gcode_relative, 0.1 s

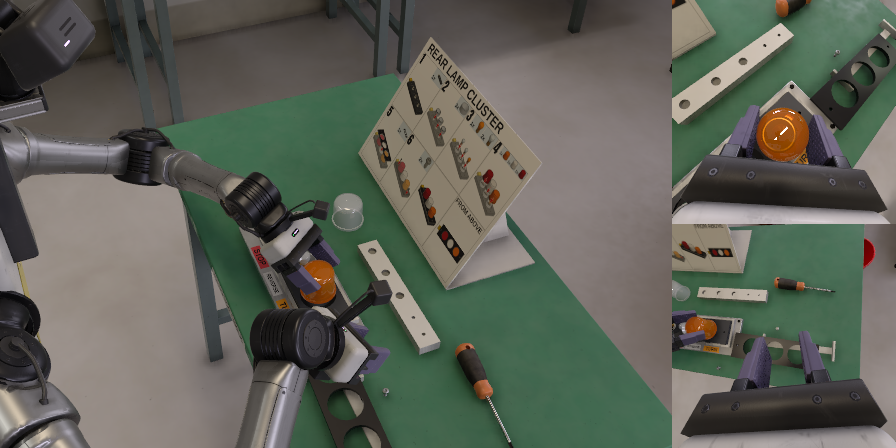R 499 -329 1061, 70 16 -70, 23 -97 0, 36. L 550 -50 910, 44 -61 -66, -81 -58 -1, 57. Base. Camera 169 -932 1979, 30 65 -70, 91 -41 1

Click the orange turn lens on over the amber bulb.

T2 G91 G1 X0.4 Y0.3 Z-2.0 A0.0 B0.0 C0.0 S44.2
